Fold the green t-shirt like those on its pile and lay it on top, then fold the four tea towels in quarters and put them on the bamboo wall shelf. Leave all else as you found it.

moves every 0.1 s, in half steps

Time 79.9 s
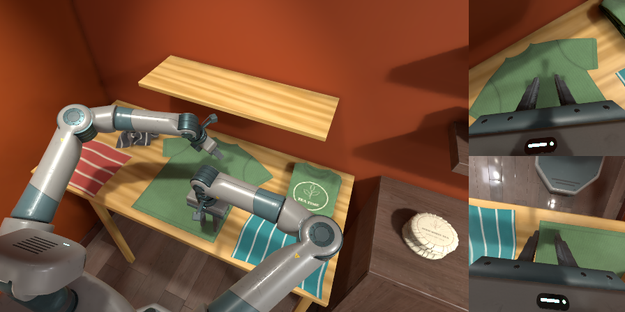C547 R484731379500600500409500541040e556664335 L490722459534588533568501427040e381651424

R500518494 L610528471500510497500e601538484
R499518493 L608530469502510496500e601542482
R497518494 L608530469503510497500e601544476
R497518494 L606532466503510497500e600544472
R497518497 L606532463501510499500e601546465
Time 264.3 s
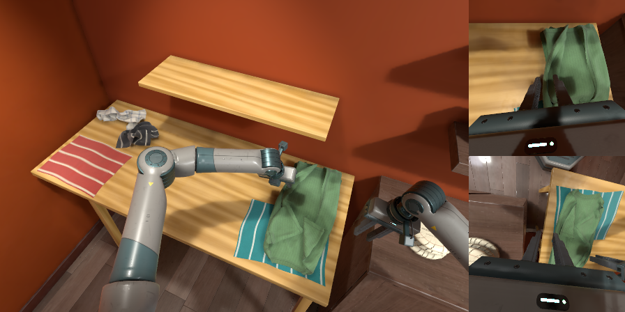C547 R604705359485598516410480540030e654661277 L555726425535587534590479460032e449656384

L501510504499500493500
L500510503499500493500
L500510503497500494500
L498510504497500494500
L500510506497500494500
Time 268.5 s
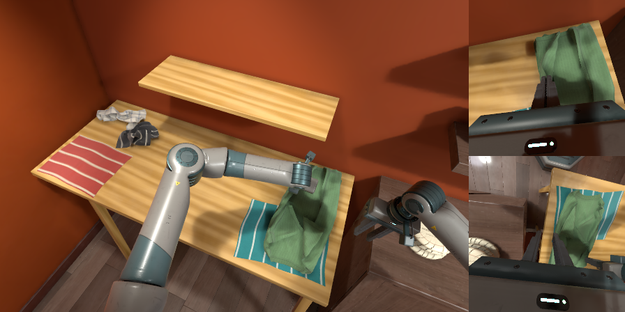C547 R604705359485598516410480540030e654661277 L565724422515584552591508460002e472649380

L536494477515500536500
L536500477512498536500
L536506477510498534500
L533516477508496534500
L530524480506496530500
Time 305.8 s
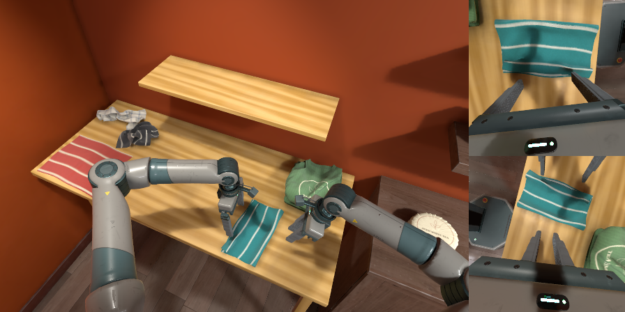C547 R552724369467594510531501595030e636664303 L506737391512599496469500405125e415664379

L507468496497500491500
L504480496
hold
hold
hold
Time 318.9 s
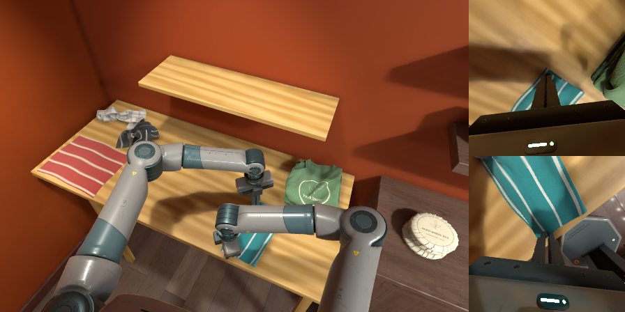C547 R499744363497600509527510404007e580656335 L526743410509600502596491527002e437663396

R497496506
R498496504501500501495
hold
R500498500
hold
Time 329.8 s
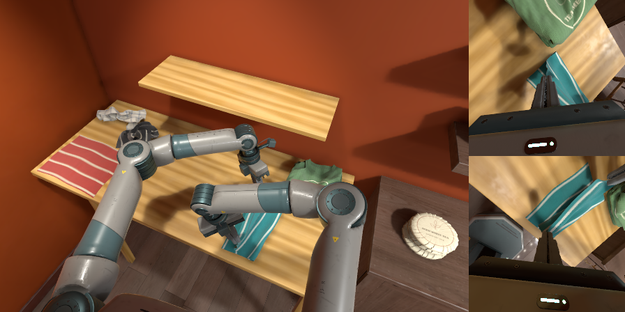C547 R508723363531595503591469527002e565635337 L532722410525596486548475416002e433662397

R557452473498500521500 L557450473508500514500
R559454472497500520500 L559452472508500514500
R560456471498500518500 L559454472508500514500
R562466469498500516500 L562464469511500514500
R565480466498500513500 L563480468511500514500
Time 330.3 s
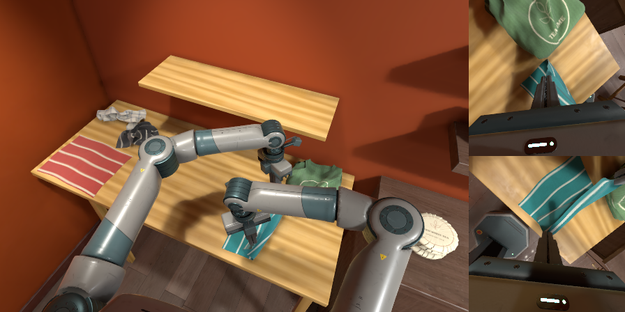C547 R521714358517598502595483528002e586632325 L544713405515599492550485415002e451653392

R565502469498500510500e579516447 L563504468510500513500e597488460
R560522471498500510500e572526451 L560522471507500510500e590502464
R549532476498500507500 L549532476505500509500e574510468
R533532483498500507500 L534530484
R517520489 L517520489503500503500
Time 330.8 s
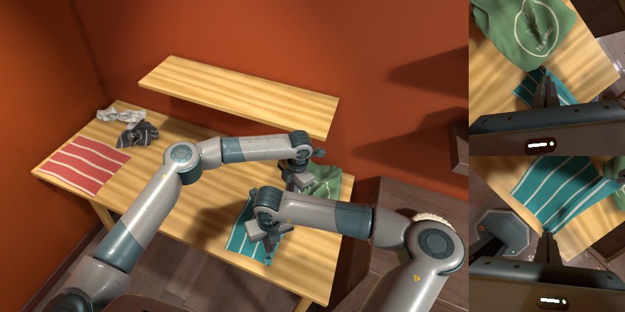C547 R533717353511599501595489528002e601637315 L556716399507600496551493414002e468652385

hold
hold
hold
R499500499
hold
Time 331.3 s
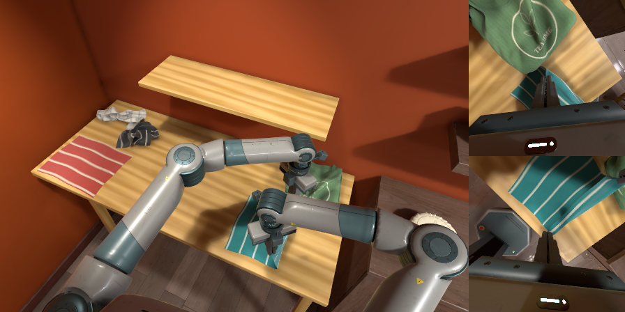C547 R534719352509600501596491528002e603638314 L558718399506600497551495414002e470653384

hold
hold
R494498500 L496498501
hold
hold
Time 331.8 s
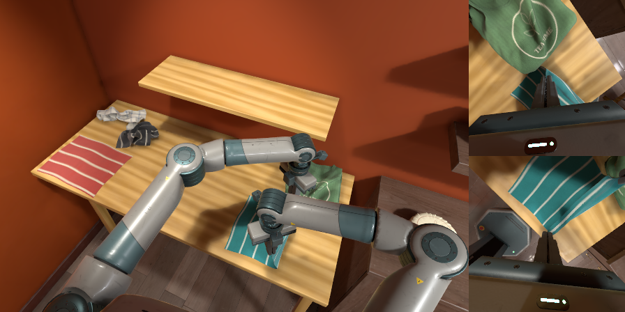C547 R534719352509600501596491528002e602638314 L557718399506600497551495414002e470653384

hold
hold
R489500503500500497500 L486498502499500496500
R477502505502500493500 L473500509497500494500
R460506513502500490500 L456506517493500490500
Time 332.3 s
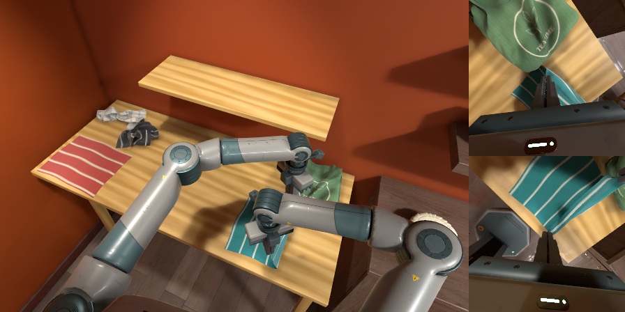C547 R532719353512599501595489528002e600638316 L555718400508600496551493414002e467653386

R449510518503500486500 L444514522490500487500
R441518522502500484500 L440520527491500484500
R441524522502500482500 L437526527489500483500
R443532521502500482500 L443534524491500481500
R447540520503500480500 L446540521491500481500e412546526
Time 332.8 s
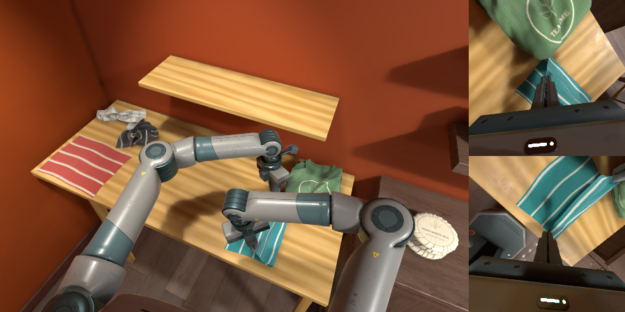C547 R521724357523597502594478528002e584637329 L544723405519598490549482415002e448660394

R448544521503500480500 L450544520491500481500e417546520
R450546520503500480500e407522553 L450546520489500483500
R448544521503500483500e407518547 L448544521488500481500
R448544521503500483500e404524544 L448542521488500481500
R447542523503500483500 L446542521491500481500
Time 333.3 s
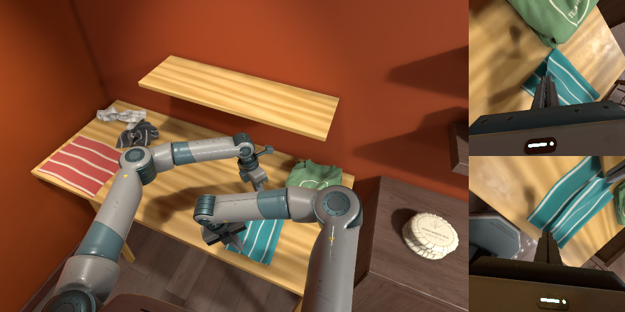C547 R509735362537593504589463527002e563641340 L531734410533593482545467417002e430670397

R447540520503500483500 L448540521492500483500
R456532517503500486500 L454532519492500486500
R466524513503498489500 L466522513493500490500
R481512507502498493500 L480512508496500493500
hold
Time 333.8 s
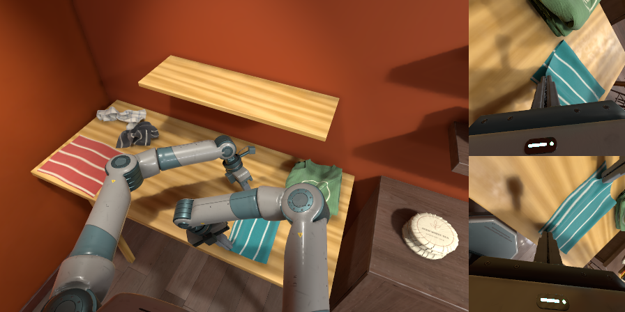C547 R501740366546589505585455527002e546646345 L523740414541588477542459419002e417678397

R499500499
hold
hold
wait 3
R503496497 L504496496
hold
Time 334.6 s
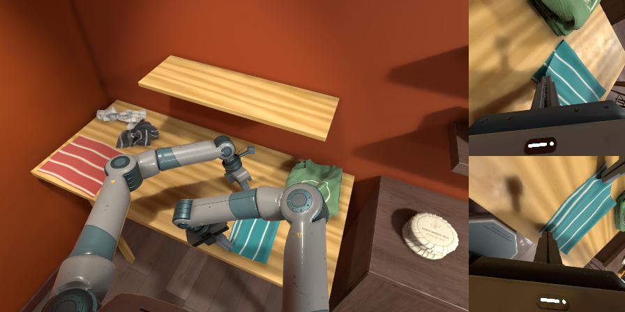C547 R501741366546589505585455527002e546646345 L523740414542588477542459419002e417679397

hold
L502498496
hold
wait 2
R494498500 L494498500
R490498501 L489498503
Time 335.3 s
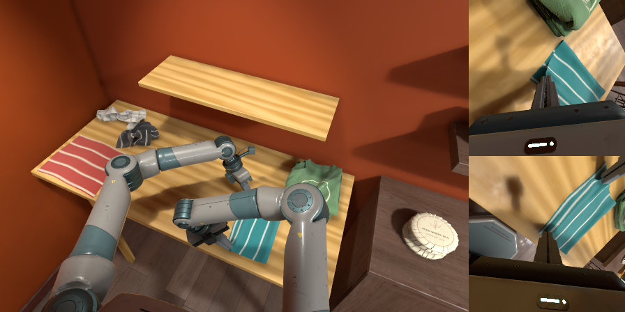C547 R501740366546589505585455527002e546646345 L524740414542588477542459419002e417679397

R490498501
hold
L499498499
L501498499
hold
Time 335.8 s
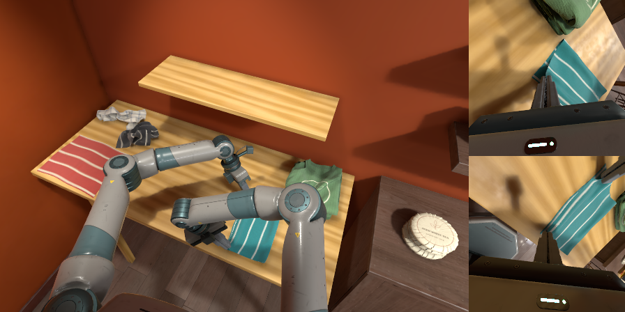C547 R499740366546589505585455527002e544646345 L522740415542588477542459419002e416679397

hold
hold
R500498497500500500516 L500496497501500501516
hold
R501496499 L500494497
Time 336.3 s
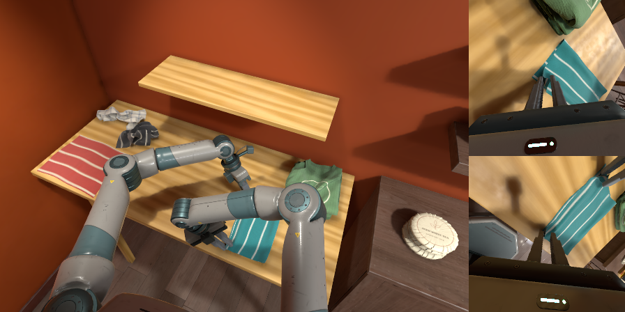C547 R499740366546589505585455527018e544646345 L522740415541588478542460419018e416678397

L500494497500500500500
R501496499
hold
hold
R497490497 L497490500
R492482497 L494482503
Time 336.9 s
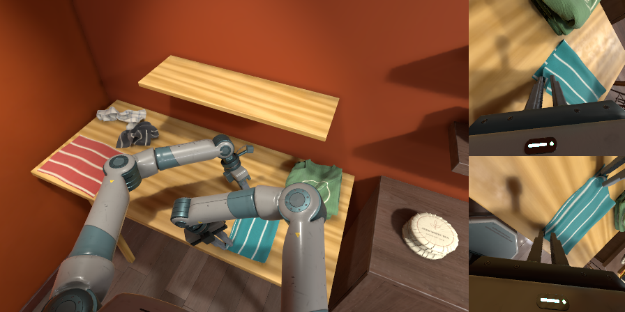C547 R499739367546589505585455527018e544646345 L522739415541588477542459419018e416678397

R485468495 L489470505
R482462495 L484462507
R482462495 L483462505
R486470497 L487470504
R492482497 L493482501
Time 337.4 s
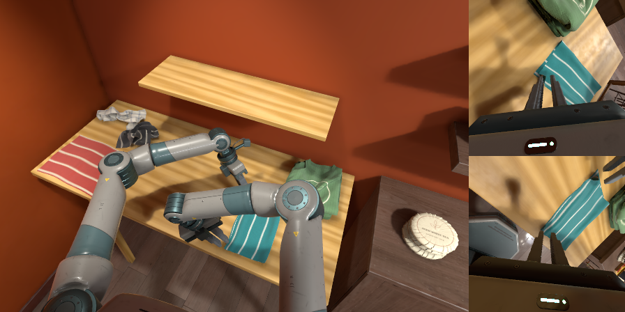C547 R496733366546589505585455527018e542642345 L519732416541588477542460419018e413675397

hold
hold
hold
R510492496501496504516 L499494496503504500516
R523486495503492511500 L495490494504510502500
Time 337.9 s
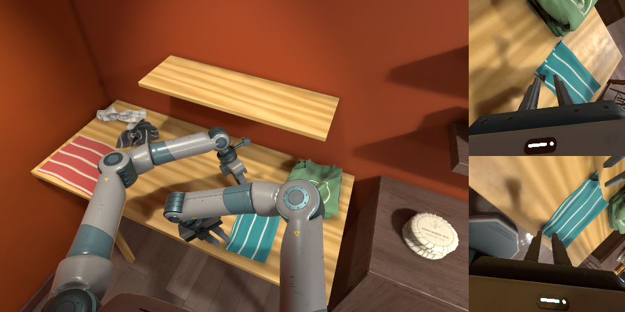C547 R496732366545589506585456528034e542642344 L518732417541588477541460418034e413675397

R538480494502486520500 L490484490508516503500
R548476493501480527500 L489482488513520505500
R553474494502476531500 L488482487515522505500
R553476494503476533500 L486484485515522505500
R551478499503476533500 L486486485515524505500
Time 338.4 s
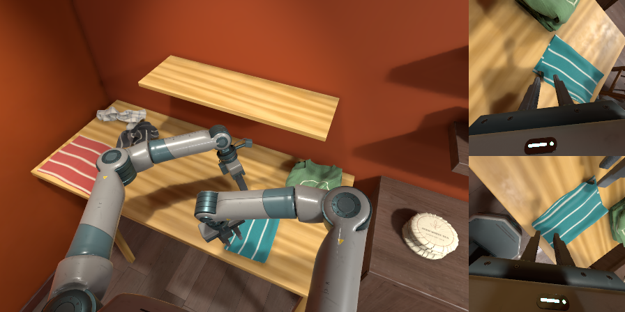C547 R505728366526596512587471539034e566639338 L516729415536591480531468410034e413672397

R550482500502476531500 L486486483514524506500
R551484501502476531500 L489488483514524506500e507482502
R551486501502476531500 L488490481514524506500e506482500
R551486504502474531500 L489490480515526505500e506482500
R551490507502472528500 L488492478515528505500
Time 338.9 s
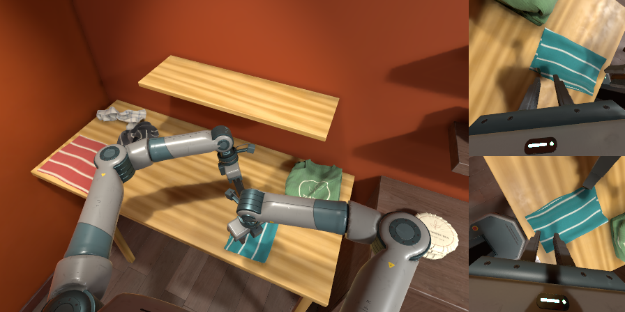C547 R517724367498599516582492557034e593644325 L513726411528595485513481403034e413668397

R551494513502470526500 L488494476515530505500
R552496517502470523500 L487496474514532506500
R553502521501466518500 L487500468514534506500
R556508524501464513500e546536459 L488504464514534506500
R557514529503464506500 L491510459514536506500
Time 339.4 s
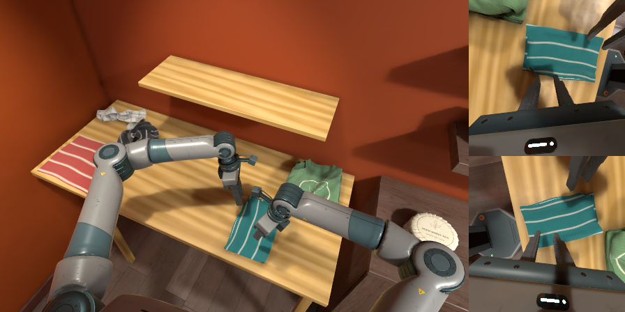C547 R527724370481597514568503573034e609654312 L511727406522597489492491401034e413666397

R554520534504464502500 L494514456513536507500
R553528538503464497500 L496520452513538507500
R550532541503464497500 L499522452513538507500
R540530537503470497500 L498520458511532506500
R527524529503476497500 L498516466507524504500
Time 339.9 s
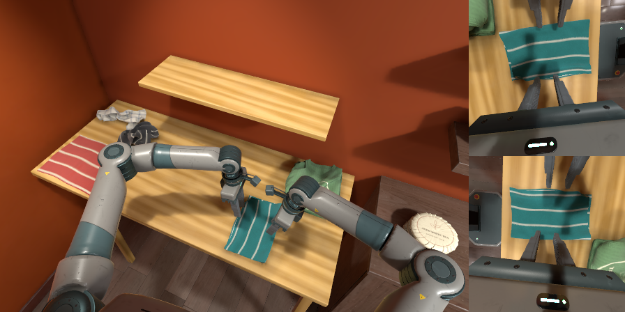C547 R538730379477597510547501589034e612660310 L510731396514599493465499406034e416666397

R516516517 L499510479504514502500
R507506507501494499500
L500500494
hold
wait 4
R497498500 L499498499
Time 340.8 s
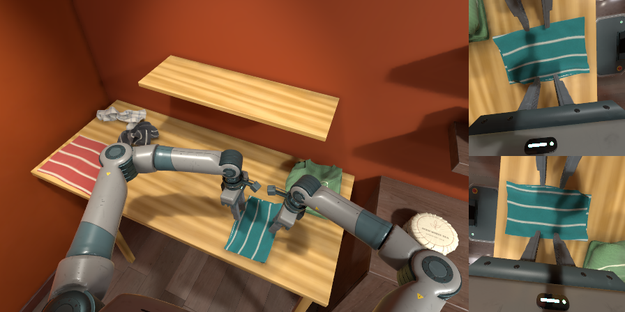C547 R540732381478597510541500591034e612662311 L510732394513599494460500409034e416666397

hold
hold
hold
hold
R500514497 L499516499
R500544497 L497546494
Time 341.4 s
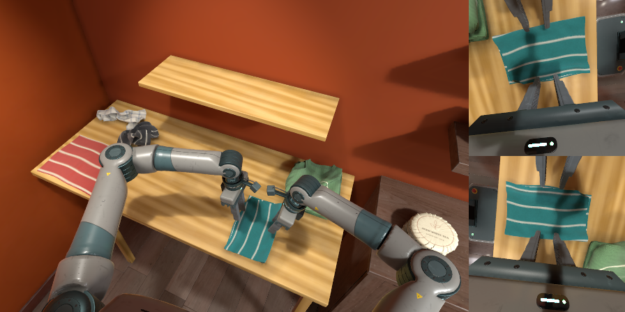C547 R540733382478597510541500591034e611662311 L510733394513599494460500409034e416666397

R501564499 L497566494
R500562500 L497564494
R500544500 L499546496
L499526496
R499510499 L499512499
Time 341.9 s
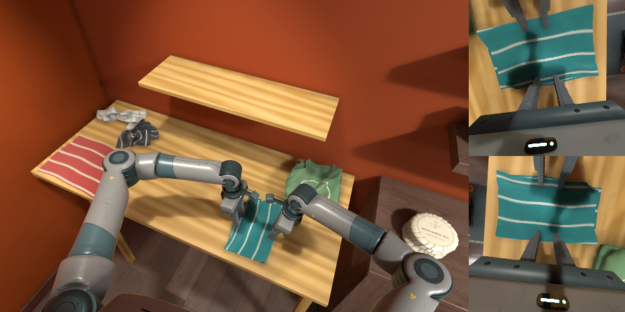C547 R540744382478597510541500591034e611669312 L510744393513599494460500409034e416673397

R499506499 L499508499
R499508499 L499506499
hold
R499506499 L499504499
hold
hold
R499504499
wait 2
R499504499500500500490 L499504499499500501490
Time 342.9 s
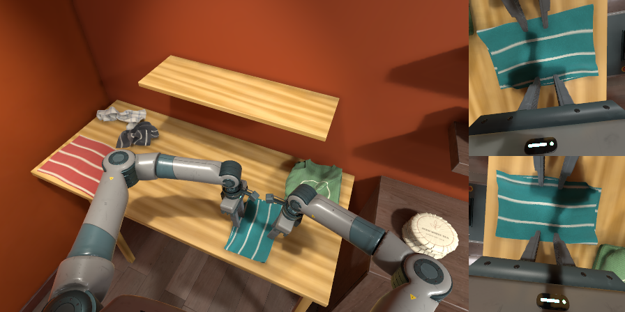C547 R540744382478597510541500591034e611669312 L510744393513599495460501409034e416673397

R499504499500500500490 L499504499499500501490
R499504499500500500490 L499504499499500501490
R499504499500500500490 L497504497500500500490
R499504499500500500490 L497502497500500500490
R499504496500500500492 L499504496500500500492
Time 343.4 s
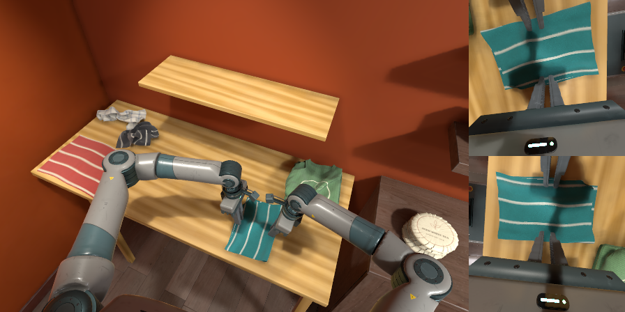C547 R540744382478597510541500591006e611669312 L510744393513599495460501409006e416673397

R499504496500500500492 L500504497499500501494
R499504499500500500495
hold
hold
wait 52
R499486496 L497484494
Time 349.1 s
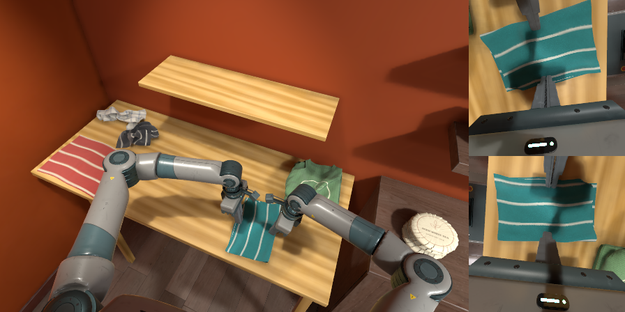C547 R540744382478597510541500591000e611669312 L510744393513599495460500409002e417673397

R497470494 L497468494
R497468494 L497466494
R499476496
hold
hold
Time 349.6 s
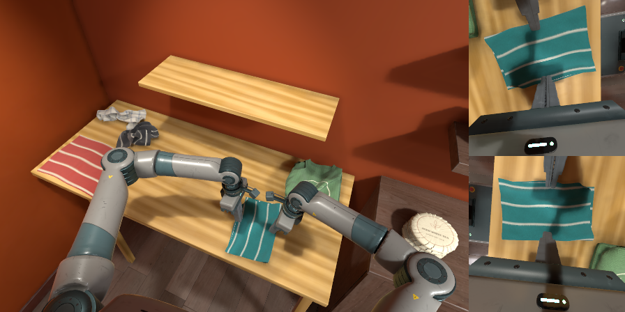C547 R540740381478597510541500591000e612667311 L510740393513599494460500409001e416671397

L500498500
hold
R500498497500500500532 L499498499500500500531
R499494493501496499500 L497494494501504499500
R498488486503490497500 L496490487501508499500
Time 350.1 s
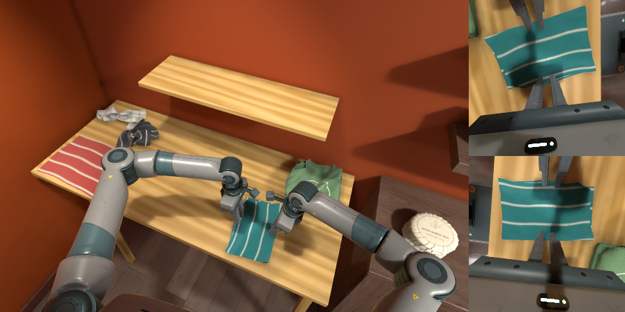C547 R540740381478597510541500591030e612666311 L510740393513599494459500409032e416671397

R495482477506480495500 L492482477504516499500
R494476467507472493500 L488476467504524499500
R493474463509466492500 L487472463506528497500
R493472460509464492500 L487472460506530497500
R491476459509464492500 L487476460506530497500
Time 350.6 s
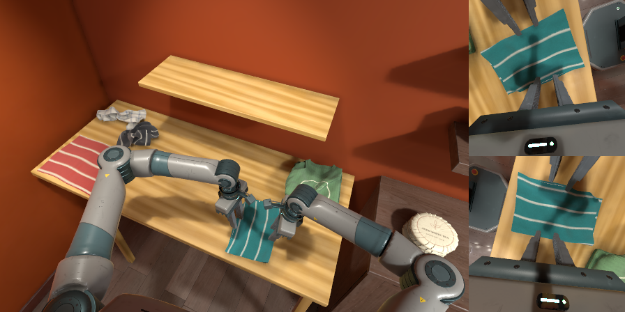C547 R539736376480597511524494597032e613663309 L508736387513599495447503416032e414669397

R491482459506464492500 L486482459506530497500
R490488457505464490500 L486488456507530499500
R488492459505464490500 L486492456506530500500
R487494457503464489500 L486496456506530503500
R487498457502464487500 L484498454507528504500
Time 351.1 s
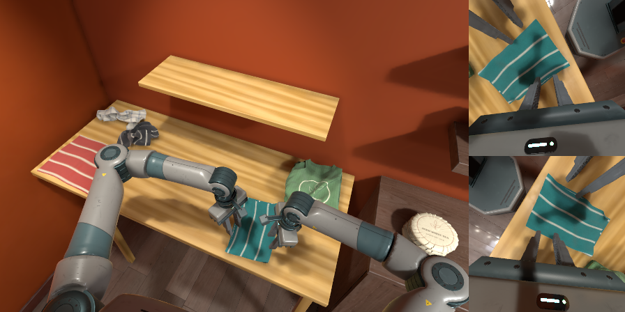C547 R537733367484598511497489599032e615661307 L505733379514599497429508430032e413667397

R487500457500464486500 L484500454508528506500
R487502457498466486500e488486514 L483502453507526507500
R486504456498466486500e485486517 L483504453507526507500
R487508457496466484500e481486521 L483508453507526507500
R486510461498468486500 L486510459507522507500
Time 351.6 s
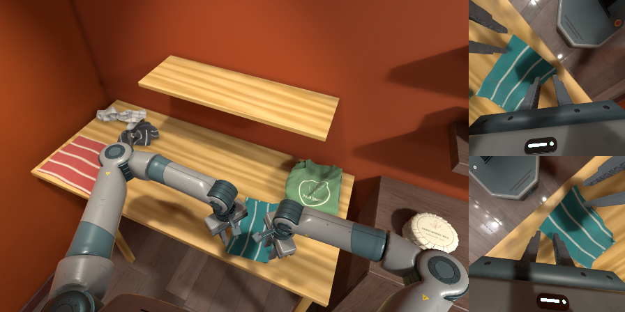C547 R534733357493599507468491594032e612658310 L501733368509600501415508448032e417666397

R490510469497474489500 L488510464505518506500e524492499
R494506479499484493500 L492506477504512504500e514492500
L496502487e504500502
Le503502500
hold
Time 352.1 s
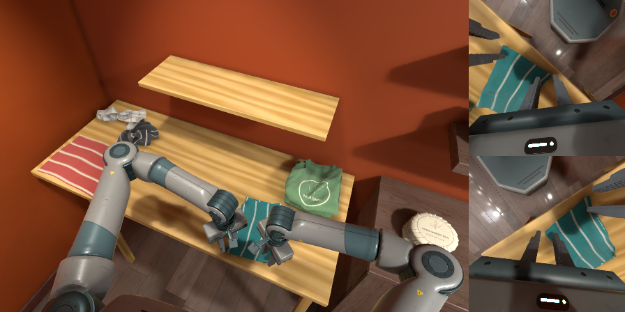C547 R533735353497600506456494590032e610657312 L500735363506600503411507456032e420665397

hold
hold
R499506501 L499504499
R500528508 L501528501
R501548513 L503548503
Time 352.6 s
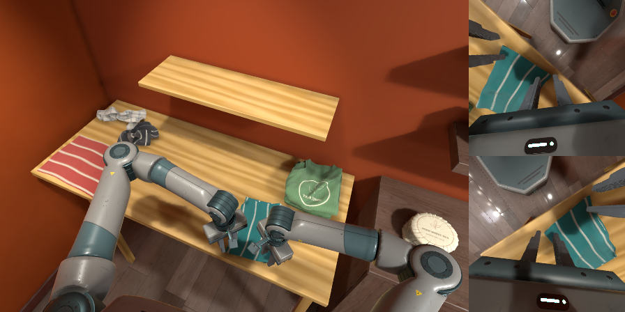C547 R533735353497600506456494590032e610658312 L500735363506600503411506456032e420665397

R503552511 L503554503
L501542501
R500508500 L499524499
R499492499 L499512496
R499494499 L499506499
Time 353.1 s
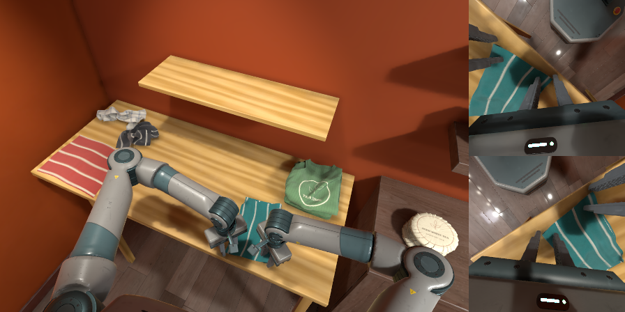C547 R533743355497600506456494590032e610663313 L500745364506600503411506456032e420671397

R499500499 L499506499
R500506497
R500506500 L499504499
R500504500
R500504500
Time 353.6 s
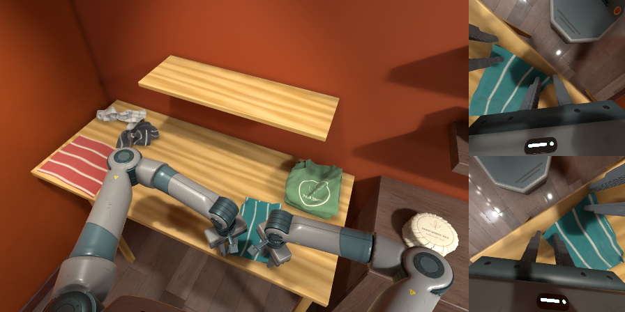C547 R533743355497600506456494590032e610663313 L500745364506600503411506456032e420671397

L499502499
hold
hold
R499498499500500500468 L499502499500500500490
R497498500 L501502499500500500490
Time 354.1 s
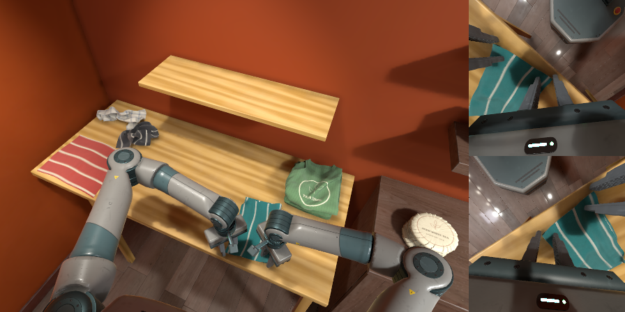C547 R533744355497600506456494590030e610664313 L500745364506600503411506456032e420671397

R497498503 L504502502500500500490
R498502504 L506502503500500500490
R498502504 L507502504500500500490
R498502504 L506504503500500500493
R498504504 L504504502500500500494
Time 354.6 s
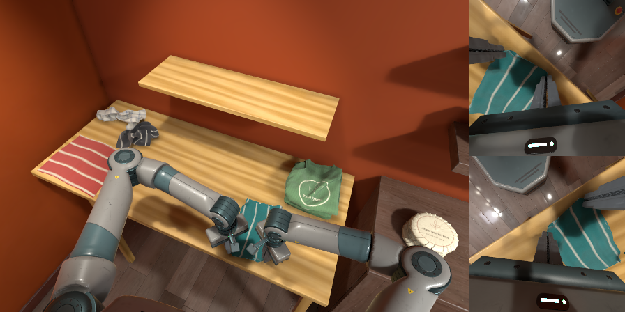C547 R533744356497600506456494590003e609664314 L502744365506600503410507456004e421671397

L503504500
R499502501
L500502500
R500504500
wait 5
R501492501503504503500 L503490509501500499500
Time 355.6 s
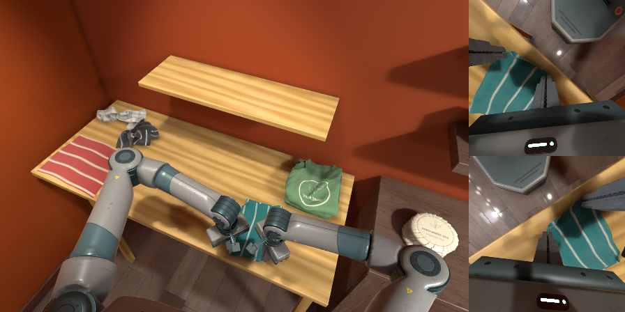C547 R532744357497600506456494590003e609664314 L502744365506600503410507456003e421671397

R503476506504508504500 L507474519502502496500
R505454514510514507500 L510450531502504493500
R508434520512516510500 L514430541503504492500
R511422526514518512500 L516418546505504490500
R513420529512516510500e518462472 L518416549505504490500
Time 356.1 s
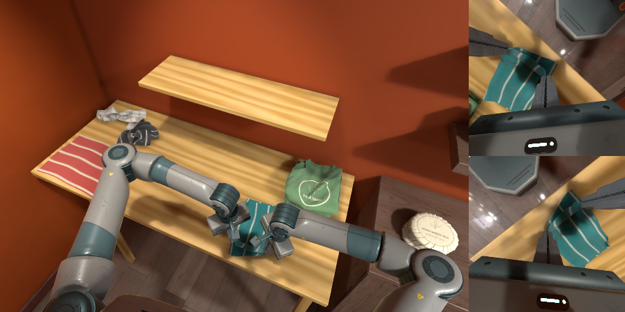C547 R534734360492599512465486593003e612660310 L505734372511599504410512458002e418666397

R515420536510512507500 L521418549504502493500
R517418542 L523420550504502496500
R521420546504502499500 L523420550e510452496
R523422547 L521422549504500499500
R519434543504500496500 L519434540
